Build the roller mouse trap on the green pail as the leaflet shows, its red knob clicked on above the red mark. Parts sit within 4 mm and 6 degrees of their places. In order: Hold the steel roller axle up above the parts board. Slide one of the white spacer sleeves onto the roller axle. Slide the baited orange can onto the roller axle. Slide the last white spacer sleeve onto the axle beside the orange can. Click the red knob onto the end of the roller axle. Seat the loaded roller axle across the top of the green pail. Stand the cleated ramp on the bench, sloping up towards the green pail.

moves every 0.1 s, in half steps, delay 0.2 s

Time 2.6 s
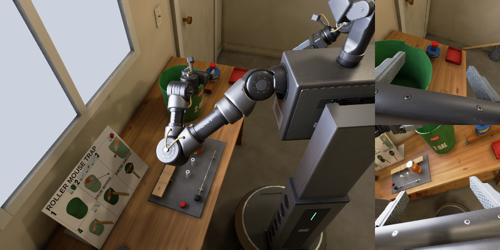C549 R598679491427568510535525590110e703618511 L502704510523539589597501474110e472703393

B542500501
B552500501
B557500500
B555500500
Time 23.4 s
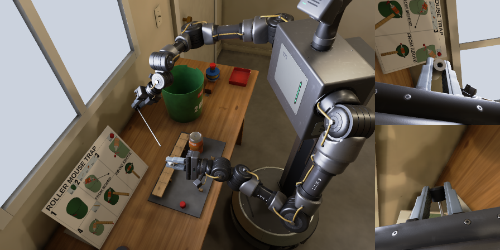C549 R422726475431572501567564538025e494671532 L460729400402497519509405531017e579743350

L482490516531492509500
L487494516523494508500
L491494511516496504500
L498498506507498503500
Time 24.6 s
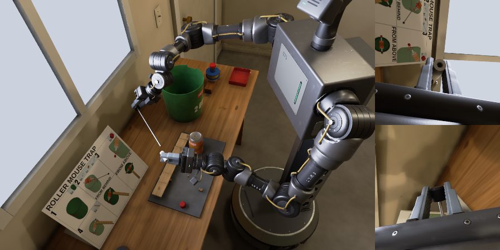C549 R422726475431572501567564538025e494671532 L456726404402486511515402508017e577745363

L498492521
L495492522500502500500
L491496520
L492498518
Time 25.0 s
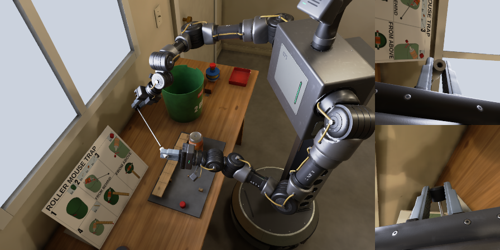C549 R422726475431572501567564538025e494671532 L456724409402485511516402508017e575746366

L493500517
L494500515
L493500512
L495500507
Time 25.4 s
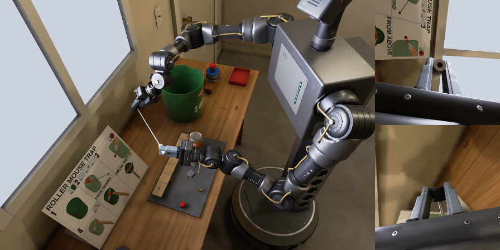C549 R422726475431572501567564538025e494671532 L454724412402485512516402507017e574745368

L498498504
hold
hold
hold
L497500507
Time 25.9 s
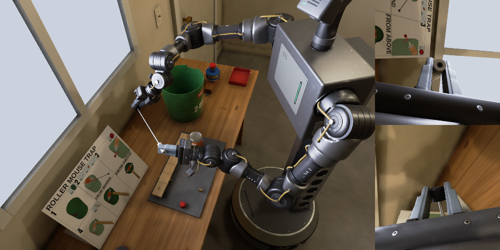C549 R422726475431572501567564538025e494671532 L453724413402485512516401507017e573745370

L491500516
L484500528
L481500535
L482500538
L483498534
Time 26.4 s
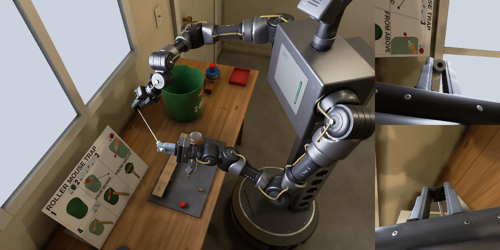C549 R422726475431572501567564538025e494671532 L451724417402485512516402507017e570744375

L487498525
L491500516500500500527
L497500507
hold
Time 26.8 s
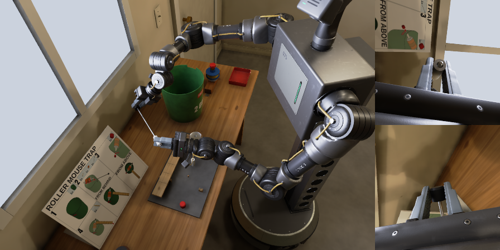C549 R422726475431572501567564538025e494671532 L448724423402485512516402507017e567743379

hold
L500500500
hold
hold
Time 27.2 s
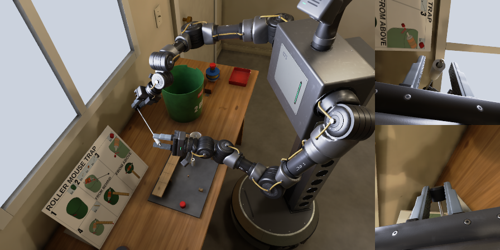C549 R422726475431572501567564538025e494671532 L447724424402485512516402507044e566743380

hold
L514502497
L529504497500500500540
L547506496496504498540
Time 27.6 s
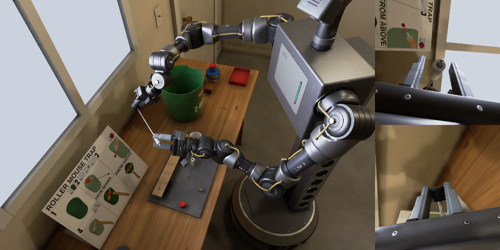C549 R422726475431572501567564538025e494671532 L447724424402485512516402507044e566743380

L554506497494510498540
L548508501488518497540
L535508504483524495538
L525508507478528495500
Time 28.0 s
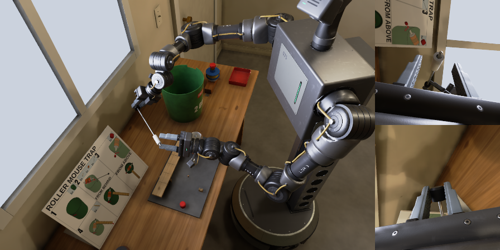C549 R422726476431572501567564538025e494671532 L457725423402487516515402509070e574746372

L524508510477530492500
L523508512475532492500
L528508512475532492500
L529512513476530490500
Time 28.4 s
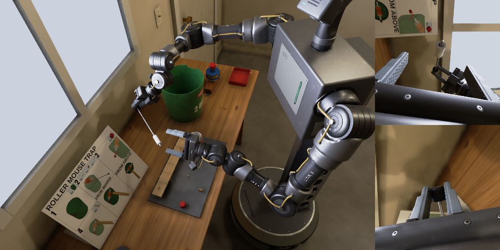C549 R422726475431572501567564538025e494671532 L461727425406494534514403520101e574744360

L531514513476528490500
L531512513474528489500
L533514514475530487500
L535516515475528487500
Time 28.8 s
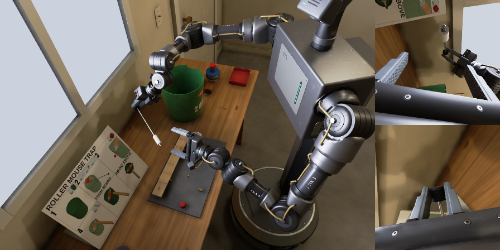C549 R422726475431572501567564538025e494671532 L467729427415507552513407534101e570738346

L539516516475526487500
L540518517473526486500
L542518518471524487500
L542520518471522487500
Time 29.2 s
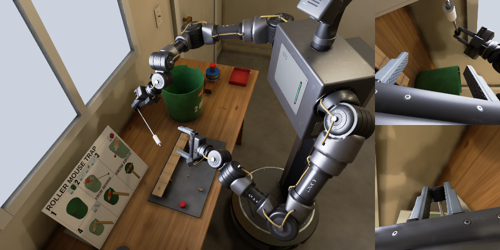C549 R422726475431572501567564538025e494671532 L476733431429527566513414549101e562728334

L544520519471520487500
L547522518468518488500
L550524521467516490500
L550526521466514492500
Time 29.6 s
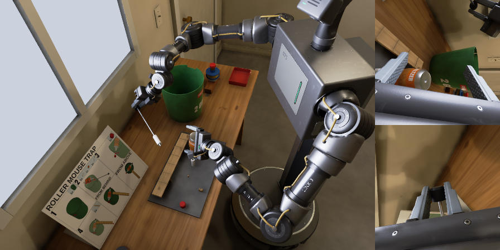C549 R422726475431572501567564538025e494671532 L484737434442546567514424564101e553720332

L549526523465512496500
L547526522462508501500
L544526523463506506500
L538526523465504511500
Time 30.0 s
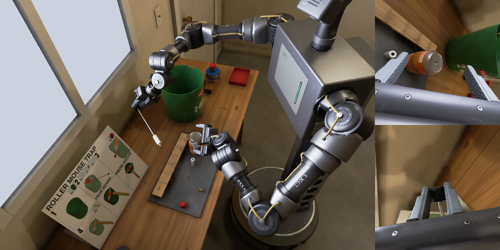C549 R422726475431572501567564538025e494671532 L493742438449562560517439577101e545716336

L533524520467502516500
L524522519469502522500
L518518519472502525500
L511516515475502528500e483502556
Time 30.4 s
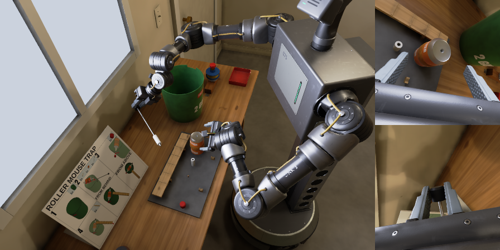C549 R422726475431572501567564538025e494671532 L501747442446571545524461589101e536713348

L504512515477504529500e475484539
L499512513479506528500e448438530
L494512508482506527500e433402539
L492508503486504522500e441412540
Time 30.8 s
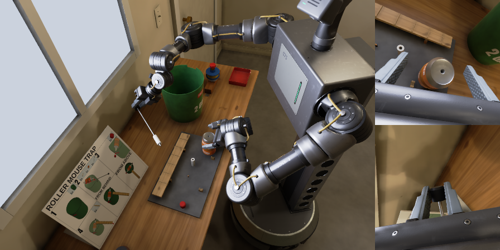C549 R422726475431572501567564538025e494671532 L504750446432565533532486594101e528709360

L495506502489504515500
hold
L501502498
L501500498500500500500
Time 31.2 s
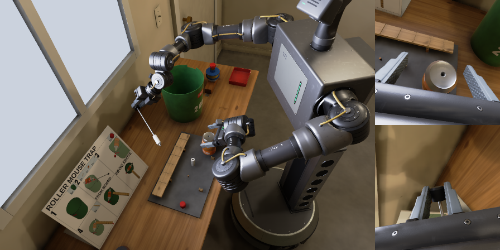C549 R422726476431572501567564538025e494671532 L502751447424558530535498594101e520697366

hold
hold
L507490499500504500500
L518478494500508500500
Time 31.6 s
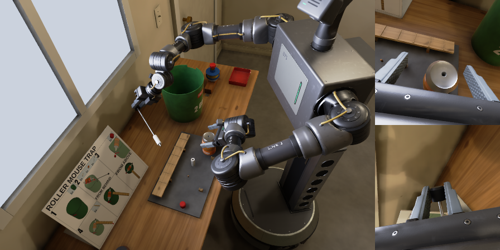C549 R422726475431572501567564538025e494671532 L502752447424557530536499593101e520696367

L533470488500516500500
L547470487500522500500
L547486492502524501500e441352581
L540510493500520500500e435308672
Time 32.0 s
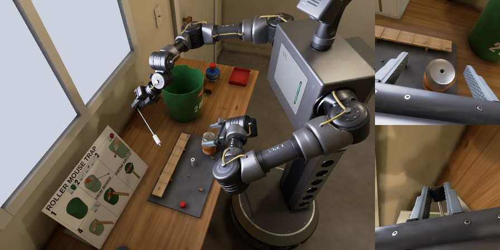C549 R422726476431572501567564538025e494671532 L506748446426558534541499591101e521696363

R500500504497500501500 L524522489497516501500e471334716
L520526489496512498500e508416680
L516528487498510499500e522478627
R501496492 L510522487498506499500e517510562
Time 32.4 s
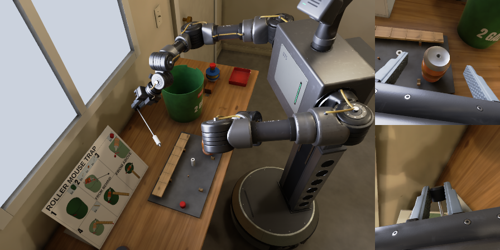C549 R422726475431572501567564538025e494671532 L514748444431557545554499584101e512667390

Le507512520
hold
hold
R500500504
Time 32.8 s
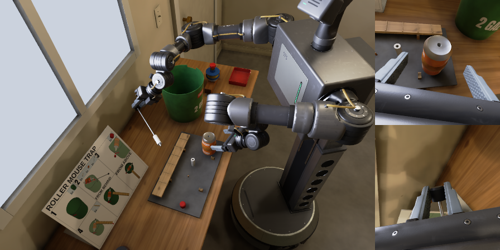C549 R422726475430572501567564538025e494672532 L517752441434557548559499581101e515665407

R501498503
hold
hold
L501500498
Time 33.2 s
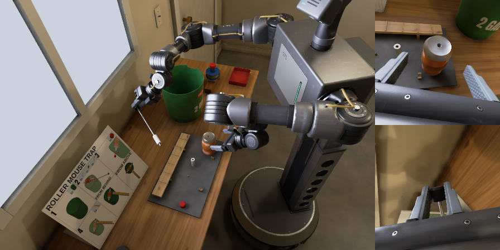C549 R422726476430572500567565537025e494672533 L517752442434558548558500581101e515665406

hold
hold
hold
hold
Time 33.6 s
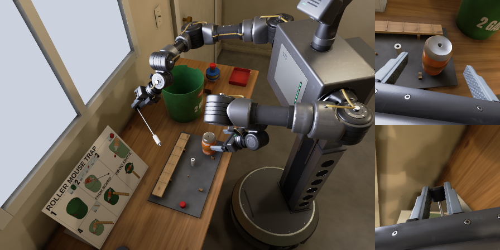C549 R422726475430572500567564537025e494672533 L517752442434558548558500581101e515665406

L500500500500498500500
L499500502499494497500
L500502504498490495500
L503502512499488493500e493590347
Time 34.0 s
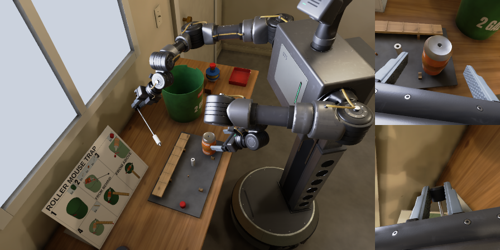C549 R422726475430572500567565537025e494672533 L517752442434558548558500581101e514665405

L507498520499490491500e531658311
L504494517501490494500e584706318
L496494500498488495500e627716354
L494494498497488497500
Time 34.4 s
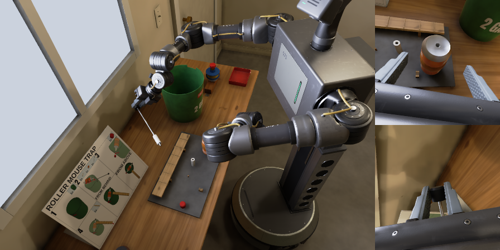C549 R422726475430572500567564537025e494672533 L517753445433562541551498586101e519695367

R502498501 L496494500495488496500
L495494507494484493500e651644512
L494500504494478489500e632614541
R502498501 L496496509496478490500
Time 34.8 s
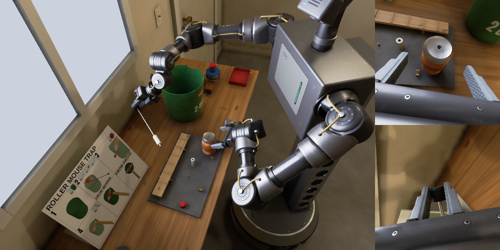C549 R422726475430572501567564537025e494672533 L515753445433566533543499590101e550730357

L497494512497480492500
R499500502 L499498508496486494500
L499500506497492497500
L501500503501496498500
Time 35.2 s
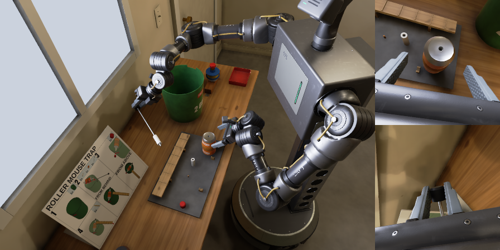C549 R422726475430572500567565537025e494671533 L514753446434572522531499595101e562740366

hold
L501498498
hold
hold
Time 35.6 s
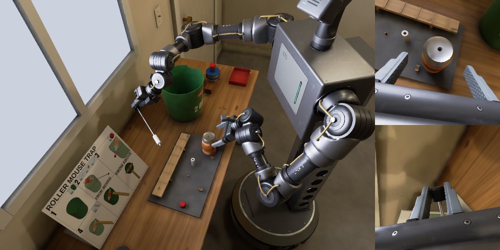C549 R422726475430572500567564537025e494671533 L514753447435573519527499596101e564741369

L497504501
L493508501
L485514504
L479522508
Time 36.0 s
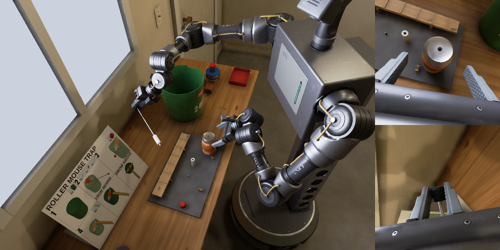C549 R422726476430572500567565537025e494671533 L514753447435573519527499596101e564741369

L475526509
L473530508497500501500
L475528509
L475526509
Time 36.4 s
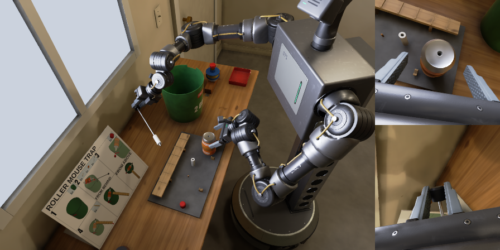C549 R422726475430572500567565537025e494671533 L510757448434573519527500596101e557737368

L482522507
L486516503
hold
L498502499
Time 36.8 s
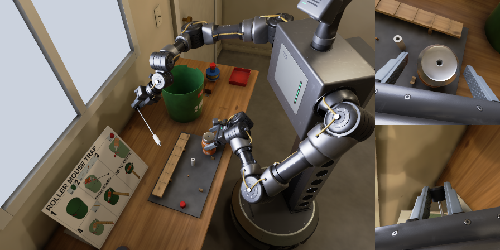C549 R422726475430572500567564537025e494671533 L505763450434573518527501596101e545729366

hold
L500500500500500500461
hold
hold
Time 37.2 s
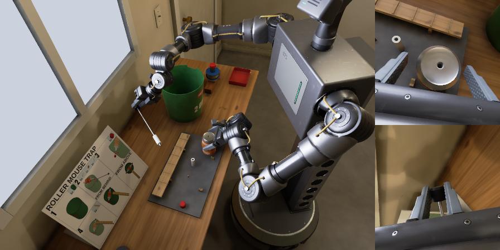C549 R422726475430572500567564537025e494671533 L504763450434573518527501596101e545728366

hold
L502500501
hold
hold
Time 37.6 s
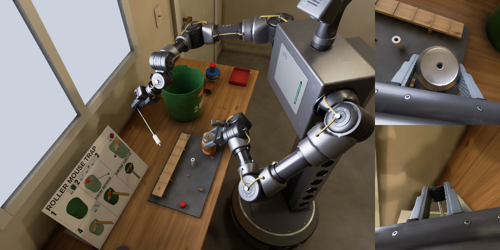C549 R422726475430572500567564537025e494671533 L504763450434573518527501596064e545728366

hold
L500492500503500499500
L500484500504502500500
L500472500511504500500
L500464500519506502500e503496468
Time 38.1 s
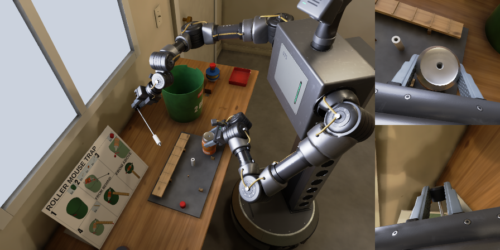C549 R422726475430572500567564537025e494671533 L504762450434573519527500596064e546729366

L497460501528508501500e469462441
L496462498534510502500e429408416
L495464496539512501500e421378405
L494468489539514501500e458406410
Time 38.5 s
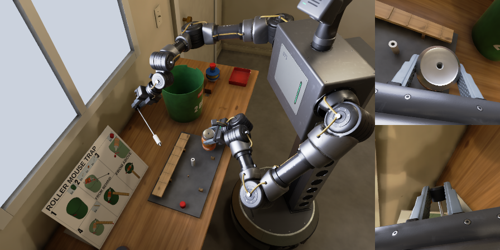C549 R422726476430572500567565537025e494672533 L504755450435569532532486594064e545728360

L492466483540514504500e502454418
R503498499 L492464479540512504500
L489464474539510506500
L488464471538510508500
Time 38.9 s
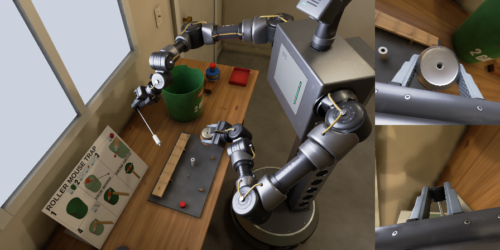C549 R422726476430572500567564537025e494672533 L503749448438556555540462584064e536710343

L486466468539510510500
L483466462539510510500
L482466455539508510500
L478464449539506510500
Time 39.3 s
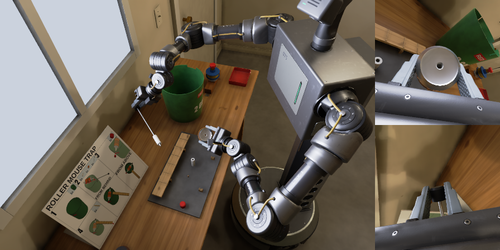C549 R422726475430572500567565537025e494672533 L500742442440536572548444568064e545710329

L476466444539504510500
L474466439538502512500e538498468
L470468433538498512500e534502476
L467470429537496509500
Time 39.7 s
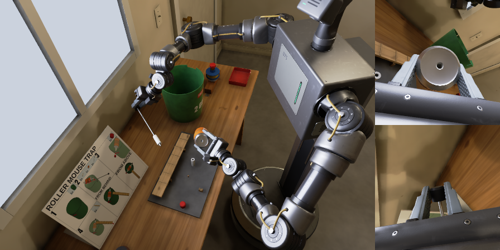C549 R422726475430572500567565537025e494672533 L495735432441511580554432549064e555710319

L462470421538492508500
L461472418536488507500
L457476417533482503500
L455478418531478498500
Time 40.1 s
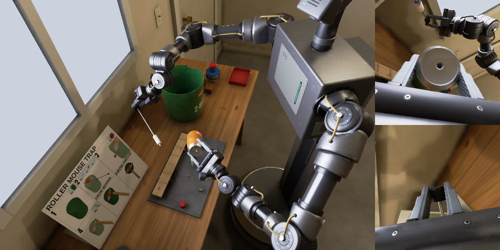C549 R422726475430572500567564537025e494672533 L487728414438484577557424530064e563712315

L452482423531474494500
L456486431529474488500
L458490445525474482500
L459494454522474479500e504510506
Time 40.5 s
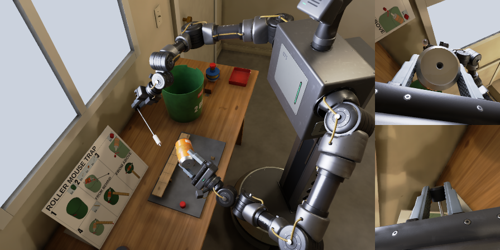C549 R422726475430572500567564537025e494672533 L479725400427472563551417523064e567715315

L463496469521474476500e498508510
L467498480520476474500
L475502493518480473500
L478504500517484475500
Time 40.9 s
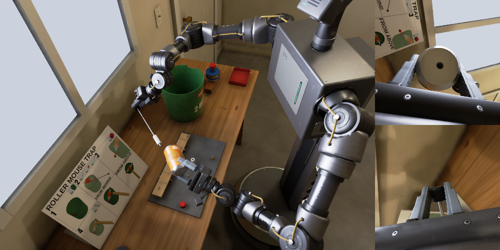C549 R422726475430572500567565537025e494672533 L471723392414476545534408517064e569717316

L483502504513488479500
L489500506508492486500
hold
L499500502501498498500
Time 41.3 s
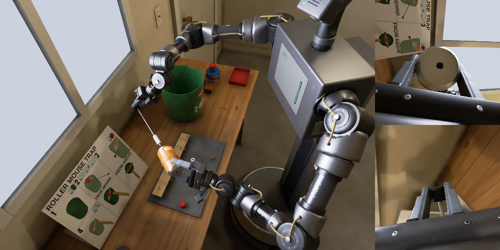C549 R422726475430572500567564537025e494672533 L466724392406488533516402509064e567719320

hold
hold
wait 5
L498500506
L496500509
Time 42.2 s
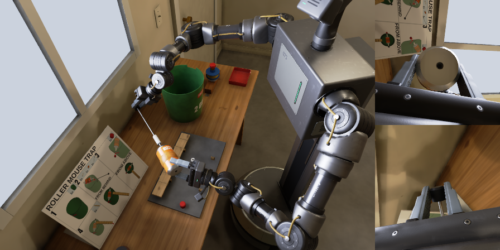C549 R422726475430572500567564537025e494672533 L466724392406488532515402509064e567720320

L492500514503500499500
L491500516
L490500518
L493500517
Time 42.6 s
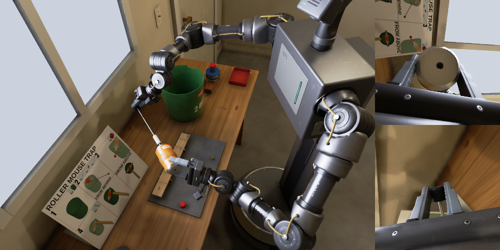C549 R422726475430572500567564537025e494672533 L465724394406488532515401508064e566720322

L493500517
L492500514
L493498510
L497498507
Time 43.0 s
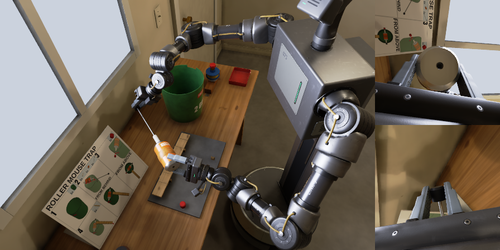C549 R422726475430572500567564537025e494672533 L463724398406488532515401508064e563722325

hold
hold
L500500500
hold
hold
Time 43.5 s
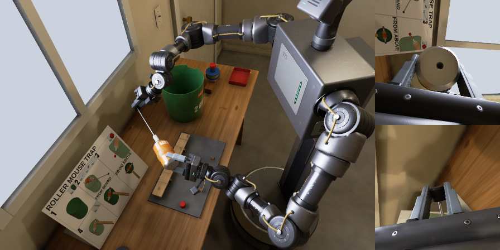C549 R422726475430572500567564537025e494672533 L462724399406488532515401508064e563722326

L495498513
L487498525
L477498544
L469500558e461510551
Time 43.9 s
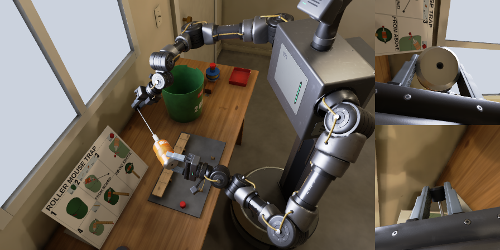C549 R422726475430572501567564537025e494672533 L462724400406488532515401508064e562723327

L465498568e455510559
L463498567
L465500568
L465498566
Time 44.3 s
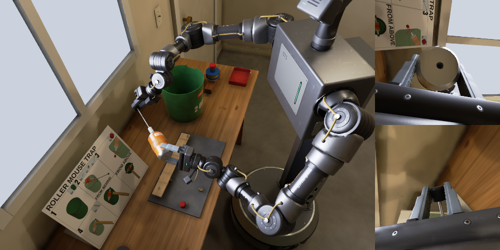C549 R422726475430572500567564537025e494672533 L455724412406488532515401508064e555725336

L466498564
L467498562
L471500557
L474498550
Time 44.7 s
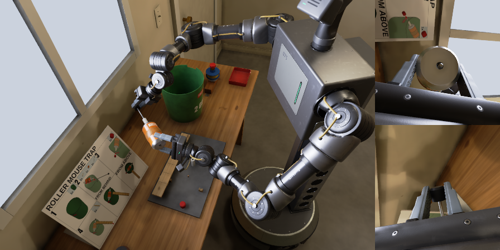C549 R422726475430572500567565537025e494672533 L447724427406488532515401508064e547726353

L481498535
L488498523500500500528
L495500511
hold
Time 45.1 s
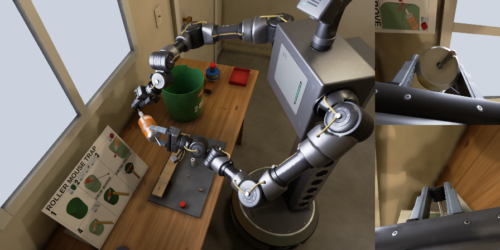C549 R422726475430572500567565537025e494672533 L443724434406489532515401508064e544726360

hold
hold
hold
hold
